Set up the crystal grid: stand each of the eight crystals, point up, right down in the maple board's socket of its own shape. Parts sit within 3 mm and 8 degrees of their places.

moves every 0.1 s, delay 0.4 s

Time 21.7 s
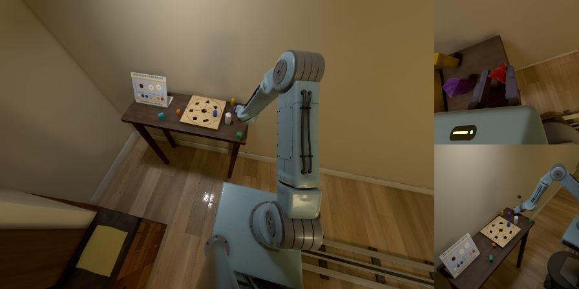C560 R550666406527566570593500464027e550559339

R453481517500487500500
R449486518500486500500
R448493519500486500500
R448497519500485500500
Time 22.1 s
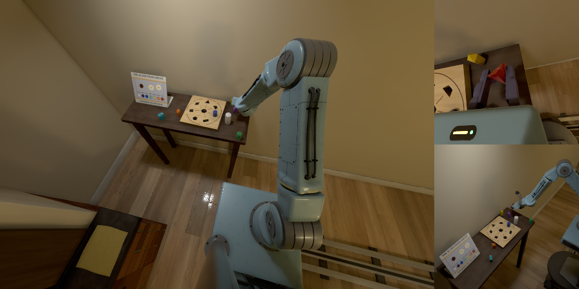C560 R539652409518566573597500476027e548550333

R447499518500485500500
R447502518500486500500
R449507518501487500500
R451513517501487500500
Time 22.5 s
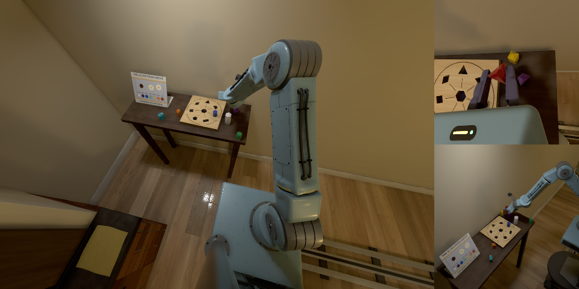C560 R518647417503566575600499496027e540550332

R462520513500490500500
R473524509500492500500
R486522505
R496516502500498500500
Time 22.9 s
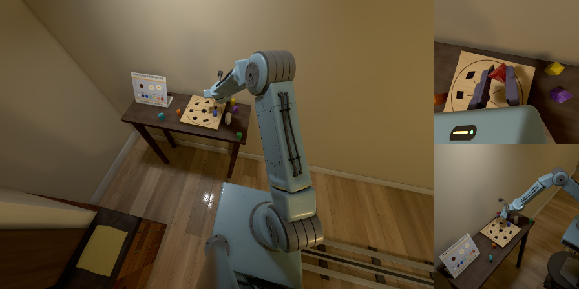C560 R495649425488566574599499517027e530557336

R500509500
hold
hold
hold
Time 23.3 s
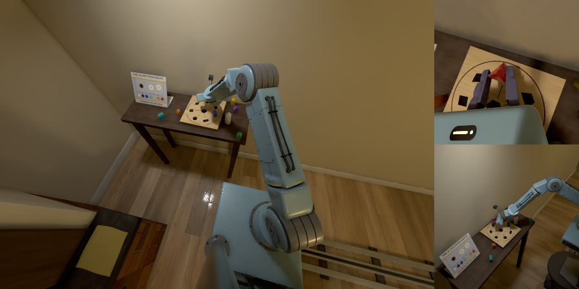C560 R485658429481566573596499527027e526567341

R500503500500500501500
R501507500
R501508500
R500506500
R500506500
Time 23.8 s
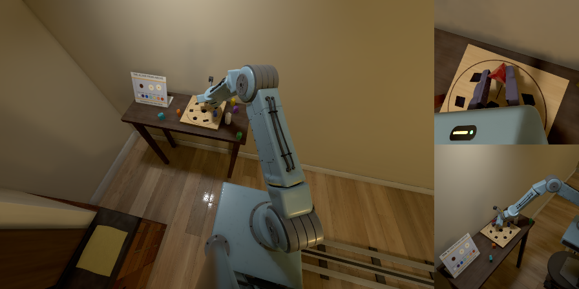C560 R485660429480566573596499527027e527569342

R500507500
R500507500
R500506500
hold
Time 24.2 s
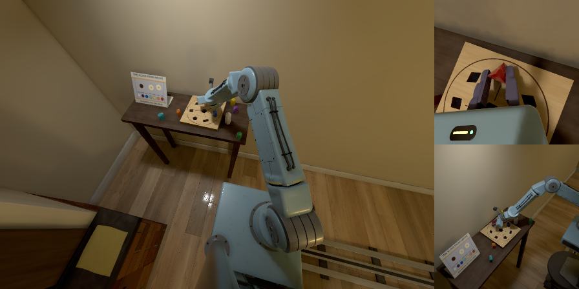C560 R485663429480566573596500527027e528572344

hold
R500501500500500500514
hold
hold
